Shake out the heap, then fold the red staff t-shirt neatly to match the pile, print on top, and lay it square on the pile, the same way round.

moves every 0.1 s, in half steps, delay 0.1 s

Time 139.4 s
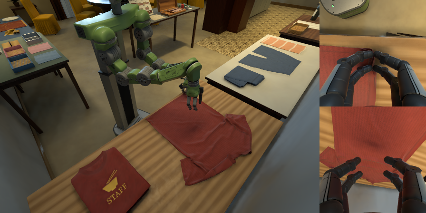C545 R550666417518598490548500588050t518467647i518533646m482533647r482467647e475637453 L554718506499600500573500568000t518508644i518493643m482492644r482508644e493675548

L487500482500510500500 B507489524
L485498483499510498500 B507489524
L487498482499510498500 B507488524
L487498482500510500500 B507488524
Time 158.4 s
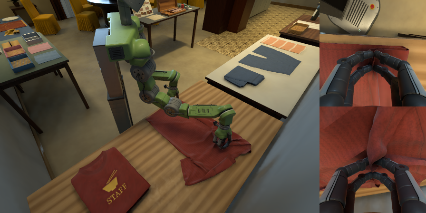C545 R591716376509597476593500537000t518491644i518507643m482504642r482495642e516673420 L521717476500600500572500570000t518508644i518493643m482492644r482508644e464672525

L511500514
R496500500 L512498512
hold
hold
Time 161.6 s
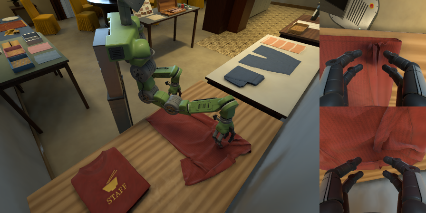C545 R587694372511597479588500547047t519469647i518531647m482531647r482469647e516665417 L523708474500600500572500570045t518530647i518469647m482469647r482530647e467667522

R497412514504468502500t500498500i500502500m500502500r500498500 L508492502
R499406517504468502500t500499500 L509494504
R501414516503472501500 L509496504
R499452510501486502500
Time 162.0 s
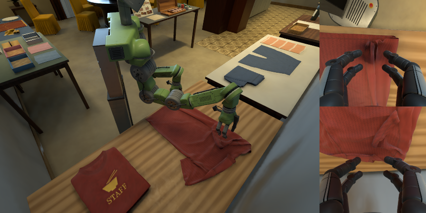C545 R587674375515598484574499567050t519467647i518533647m482533647r482468647e518653415 L526706474500600500572500570045t518530647i518469647m482469647r482530647e468666521

R498486504
hold
hold
R498508497502514499500i500499500m500499500
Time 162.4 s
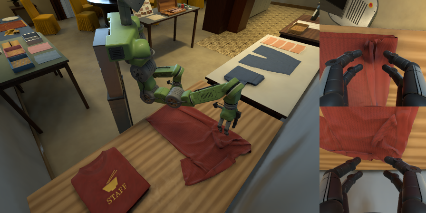C545 R587671376514598485572500569050t519467647i518533647m482533647r482467647e518648415 L526706474500600500572500570045t518530647i518469647m482469647r482530647e469666521

R499518491504530500500t500501500r500501500
R500524488504536500500
R502524487504536500500
R502522487505536497500t500504499i500494499m500494499r500506499
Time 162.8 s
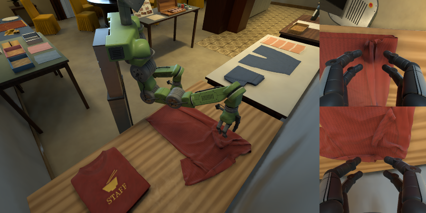C545 R587676374511598485585498552049t519468647i518532647m482532647r482468647e519649414 L526706474500600500572500570045t518530647i518469647m482469647r482530647e469666521

R500522488503536498500t500501500i500499500m500499500r500501500
R501520490504534500500t500504499i500495499m500494499r500505499
R501520490504534500500t500500501i500500501m500499500r500500501
R500522488503536498500m500501500r500499500
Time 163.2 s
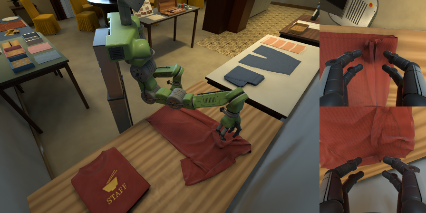C545 R588681371508599487596496528042t518471646i518529646m482528646r482472646e520649413 L526706474500600500572500570045t518530647i518469647m482469647r482530647e469666521

R500522488503536498500m500502500r500499500
R500522488504534500500
R500522488504534500500t500501499m500500501
R501522490503536498500
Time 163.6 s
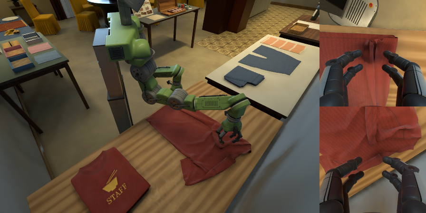C545 R589686368504599488600496501044t519470647i518529647m482529646r482471646e521648411 L526706474500600500572500570045t518530647i518469647m482469647r482530647e469666521

R501520490503536498500t500502499i500499499m500499500r500501500
R500522488506534499500t500504500i500494499m500495499r500504500
R502522487506534499500t500501501i500498500m500498500r500501501
R502522487503536498500t500503500i500494499m500494499r500505500
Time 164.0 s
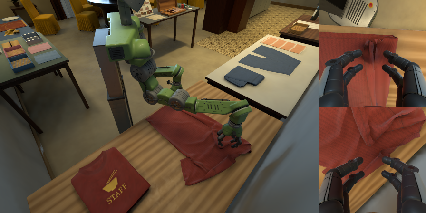C545 R589692365502600492596496474038t518473646i518527646m482527646r482473646e523648409 L526706474500600500572500570045t518530647i518469647m482469647r482530647e469666521

R500522488503536498500t500499500i500501500m500500501r500500501
R498522489504534500500m500501500r500499500e505482490 Le502502499
R500520488504534500500t500499500i500502500m500502500r500499500e507488489
R501520490503534498500t500501500
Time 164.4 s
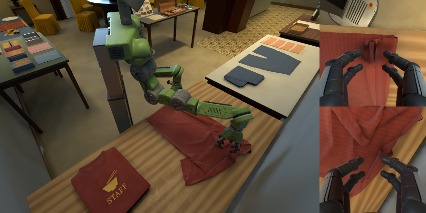C545 R590697362500600495586497449038t518473647i518526646m482526647r482473647e524645406 L526706474500600500572500570045t518530647i518469647m482469647r482530647e469666521

R500524488503536498500t500501500m500499500r500501500
R502520487503536498500t500504499i500495499m500494499r500506499e508502486
R500522488504534500500t500501500i500499500m500499500r500501500e509508485
R500522488504534500500t500503499i500496499m500496499r500505498e509508485 Le502500499
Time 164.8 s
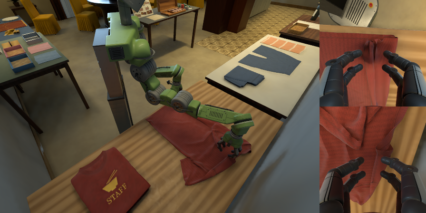C545 R591703359500600498568498427034t518475646i518524646m482524646r482476646e526645404 L526706474500600500572500570045t518530647i518469647m482469647r482530647e469666521

R501520490503532498500t500499501i500501501m500502501r500499501
R499510494502520499500r500498501
hold
Rr500499500
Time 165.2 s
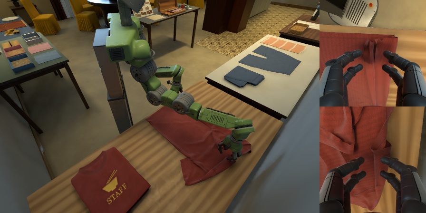C545 R591706357500600500554500416034t519475647i518525646m482525647r482476647e527646401 L526706474500600500572500570045t518530647i518469647m482469647r482530647e469666521

hold
R498500501
R499510498
R500520496
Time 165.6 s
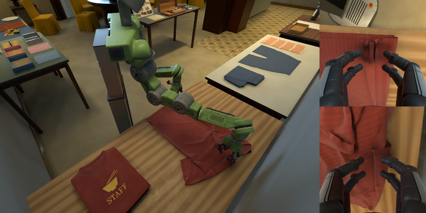C545 R591707357500600500554500416035t519474647i518525647m482525647r482475647e527646401 L526706474500600500572500570045t518530647i518469647m482469647r482530647e469666521

R500526496
R500526496499500498500t500501500m500499500
R498524497
R497526495
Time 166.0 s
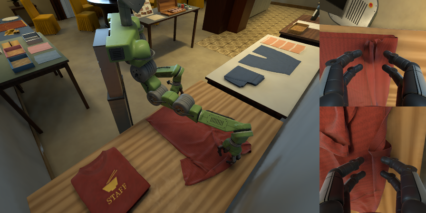C545 R592713356500600500554500416034t519475647i518525647m482525647r482475647e528648400 L526706474500600500572500570045t518530647i518469647m482469647r482530647e469666521

R499524494
R500524496
R499514498
hold
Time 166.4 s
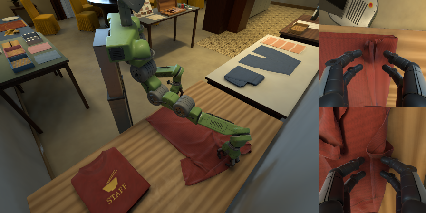C545 R592719355500600500554500416034t519475647i518525647m482524647r482475647e528650399 L526706474500600500572500570045t518530647i518469647m482469647r482530647e469666521

hold
Rm500501500
hold
Rt500502500i500499500m500498500r500502500
Rt500506498i500492498m500491498r500508498
Rt500504500i500496500m500496500r500504500
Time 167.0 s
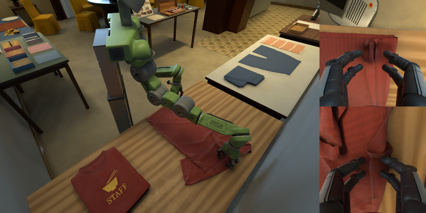C545 R592719354500600500554500416032t519477647i518525647m482523647r482476647e528651399 L526706474500600500572500570045t518530647i518469647m482469647r482530647e469666521

Rt500506499i500492498m500492498r500508498
Rt500499501i500501501m500501501r500499501
Rt500499501i500500501r500499501
Rt500501500i500499501m500500501r500500501
Rt500505498i500495498m500494498r500506498
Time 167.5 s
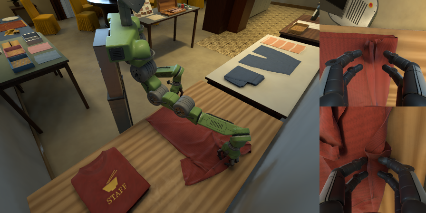C545 R592719354500600500554500416024t519480647i518520647m482519647r482480647e528651399 L526706474500600500572500570045t518530647i518469647m482469647r482530647e469666521

Rt500502500i500499500m500499500r500501500
Rt500502500i500497499m500496499r500503499
Rt500511496i500484494m500484494r500516494
Rt500502501i500498501m500499501r500502501
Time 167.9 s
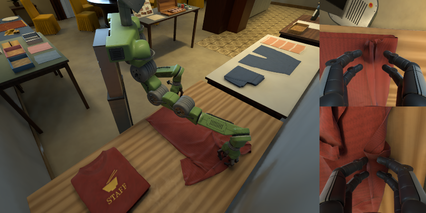C545 R592719354500600500554500416016t519484646i518516646m482515646r482484646e528651399 L526706474500600500572500570045t518530647i518469647m482469647r482530647e469666521

Rt500504499i500495499m500494499r500506499
Rt500508497i500490496m500488495r500512495
Rt500512495i500485494m500484493r500516493
Rt500508497i500489496m500488495r500512495
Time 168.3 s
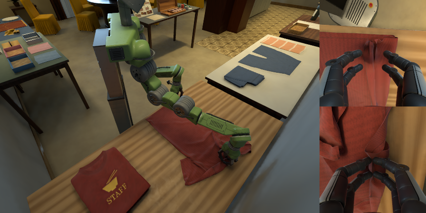C545 R592719355500600500554500416001t519491644i518508643m482508644r482492644e528651399 L526706474500600500572500570045t518530647i518469647m482469647r482530647e469666521

Rt500512495i500483492m500481491r500518491
Rt500517491i500478487m500476486r500524486
Rt500523487i500469480m500467479r500533479
Rt500527483i500464474m500463472r500537473
Rm500462472r500538473
Ri500463473r500538472
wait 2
R498488501
R501478497
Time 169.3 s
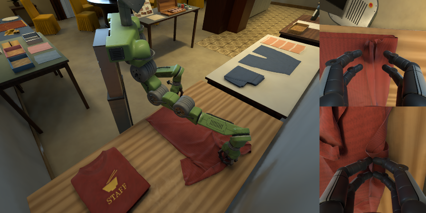C545 R592718355500600500554500416000t519493644i518507644m482507644r482492644e528651399 L526706474500600500572500570045t518530647i518469647m482469647r482530647e469666521

R501474494500502500500
R502476492
R504482491499500498500
R505484490498500497500
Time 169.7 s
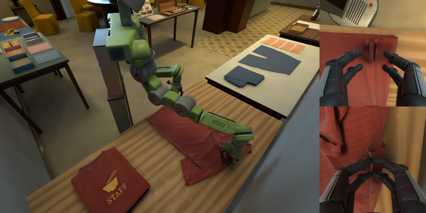C545 R593714353500600500553500415000t519493644i518507644m482507644r482492644e529648398 L526706474500600500572500570045t518530647i518469647m482469647r482530647e469666521

R504486488497500495500
R505486485495500496500
R508488483494500494500
R508490483494500494500
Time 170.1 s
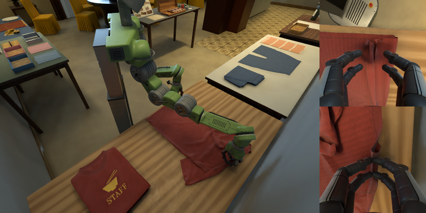C545 R595711350503600497553496415000t519493644i518507644m482507644r482492644e530646397 L526706474500600500572500570045t518530647i518469647m482469647r482530647e469666521

R503496489
hold
hold
hold
hold
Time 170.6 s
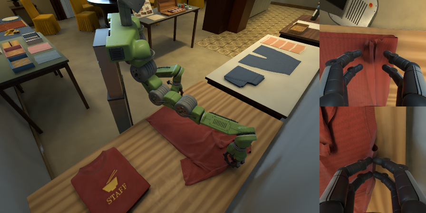C545 R596711347505600495553493415000t519493644i518507644m482507644r482492644e530646396 L526706474500600500572500570045t518530647i518469647m482469647r482530647e469666521

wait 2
R503500493495500496500
R508502483491500494500
R508504479491500494500
R509506480492500491500
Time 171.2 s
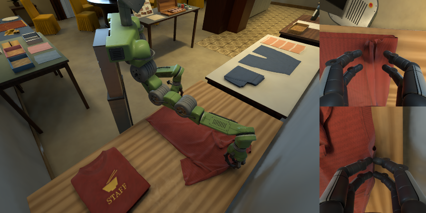C545 R597711345507599492553490416000t519493644i518507644m482507644r482492644e530647396 L526706474500600500572500570045t518530647i518469647m482469647r482530647e469666521

R507508481490500492500
R507510484490500492500
R505512485493498493500
R505514485494500494500t500527483
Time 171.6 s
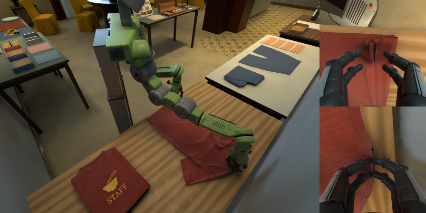C545 R600714341513598486552481417000t519493644i518507644m482507644r482492644e529650396 L526706474500600500572500570045t518530647i518469647m482469647r482530647e469666521

R505516485494500494500
R504516488495500496500
R502508492496500498500
hold
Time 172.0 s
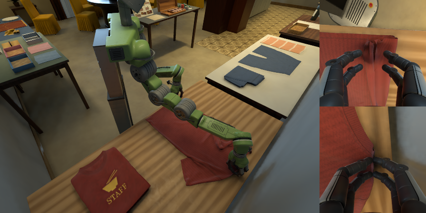C545 R601718337516597483552477417000t519493644i518508644m482507644r482492644e529652395 L526706474500600500572500570045t518530647i518469647m482469647r482530647e469666521

R497498502499500498500
hold
R497498502
hold
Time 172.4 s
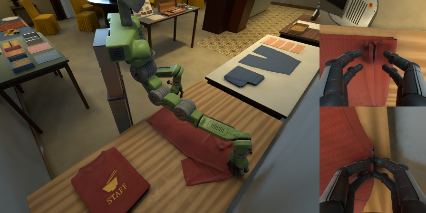C545 R602718337517597482551476418000t519493644i518508644m482507644r482492644e529652395 L526706474500600500572500570045t518530647i518469647m482469647r482530647e469666521

Rt500526484i500464475m500463474r500537474
Rt500521487i500469480m500469479r500532480
Rt500519489i500472483m500471482r500529483
Rt500516492i500477488m500476487r500524487
R498496501t500505498i500491496m500491496r500510496
R500496500501500502500t500495501i500504501m500504501r500496501
R499498498t500494502i500506503m500507502r500494502
Rt500490502i500511503m500511502r500490502
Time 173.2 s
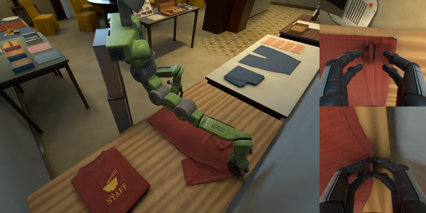C545 R602718337517597483551476418002t519490645i518508644m482508645r482491645e530652394 L526706474500600500572500570045t518530647i518469647m482469647r482530647e469666521

R497496499t500496501i500506501m500506501r500494501
Rt500495500i500506500m500506500r500494500
R499496498t500499500i500502500m500501500r500498500
R499496498499500498500t500496500i500504500m500504500r500496500
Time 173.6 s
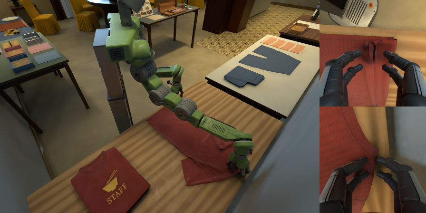C545 R602718336517597483551477418019t519483647i518517646m482517646r482483646e530651394 L526706474500600500572500570045t518530647i518469647m482469647r482530647e469666521

R499494498498500497500t500498500i500502500m500502500r500498500
R501492497495500496500t500497500i500504500m500504500r500497500
R501488497495500496500i500502500m500502500
R498478501495500496500t500497500i500503500m500503500r500497500
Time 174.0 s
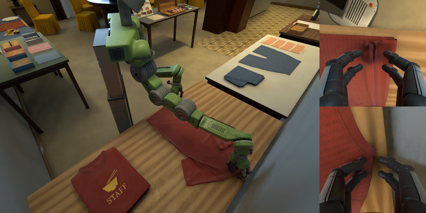C545 R603717335519596481551474418025t519480647i518520647m482520646r482480646e530652394 L526706474500600500572500570045t518530647i518469647m482469647r482530647e469666521

R494472506t500498500r500498500
R490458511499500498500t500497500i500504500m500504500r500496500
R485444514i500502500m500502500r500498500
R481442519501494502500t500497500i500503500m500503500r500497500
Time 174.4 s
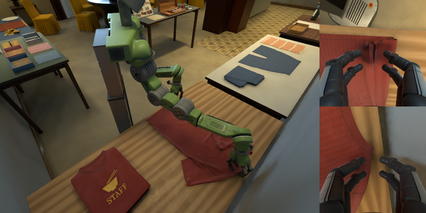C545 R602710336521596479550471419031t519477647i518524647m482524647r482476646e528653396 L526706474500600500572500570045t518530647i518469647m482469647r482530647e469666521

R480444521499486506500
R477450524497478507500t500498500i500502500m500503500r500498500
R475452525498470508500m500502500r500498500
R472454524498468508500t500498500i500502500m500502500r500498500
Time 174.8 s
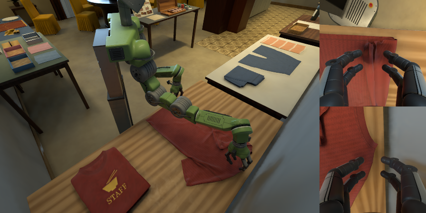C545 R597698341520596480561472426036t519474647i518526647m482526647r482474646e524652399 L526706474500600500572500570045t518530647i518469647m482469647r482530647e469666521

R471454525498468508500
R468456529498468508500t500498500i500502500m500502500r500498500
R466456533499468510500
R463456535497468511500t500498500i500502500r500498500
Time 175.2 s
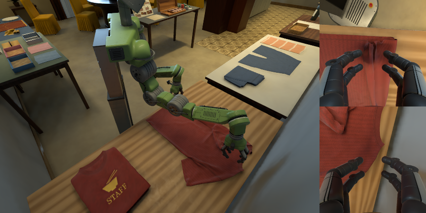C545 R591689346519597482579474444040t519472647i518528647m482528647r482472647e520651402 L526706474500600500572500570045t518530647i518469647m482469647r482530647e469666521

R461458536496468509500m500501500
R459460537498468508500i500502500m500501500
R456460539499468510500t500499500m500502500r500498500
R452460541499468510500t500499500
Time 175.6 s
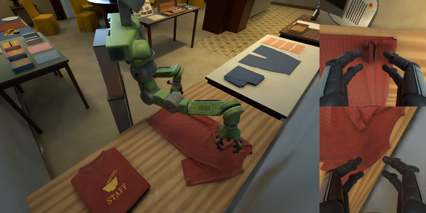C545 R582680354517597484591478465044t519470647i518530647m482529647r482471647e515649406 L526706474500600500572500570045t518530647i518469647m482469647r482530647e469666521

R453464543499470510500t500499500i500501500
R467476530498480508500
hold
R498498504501498502500
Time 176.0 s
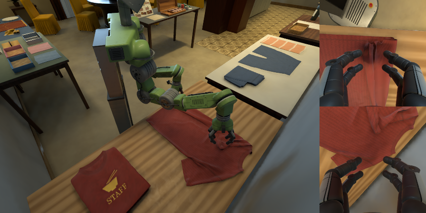C545 R574673360515598485597483482046t519469647i518531647m482531647r482469647e510647411 L526706474500600500572500570045t518530647i518469647m482469647r482530647e469666521

hold
hold
B496497500
R497498502 B486491500
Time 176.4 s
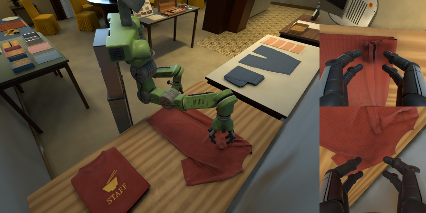C545 R574674360514598485597483483046t519469647i518531647m482531647r482469647e510647411 L526706474500600500572500570045t518530647i518469647m482469647r482530647e469666521

B475484500
L490496495502500499500 B465478500
B457473500
B451469500
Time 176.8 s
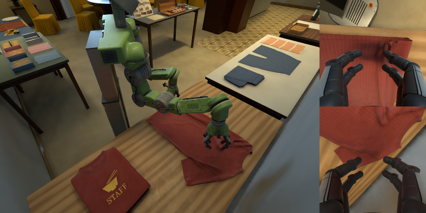C545 R564673351514598485597483483046t519469647i518531647m482531647r482469647e501647402 L516706464500600500572500570045t518530647i518469647m482469647r482530647e460666513

L500500500 B448467500
B448467500
B450469500
B455472500
